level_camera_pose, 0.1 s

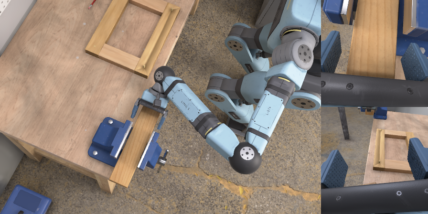R 290 1131 1140, -33 8 -94, -92 -26 30, 94. L 71 1340 427, -32 55 -77, -92 0 39, 94. Camera 1442, 8 94 34, 100 -9 0
R572783535467508406408474530094 L518835357468555423408500539094

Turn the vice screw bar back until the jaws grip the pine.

R573783535 L520827361465554424409499541088
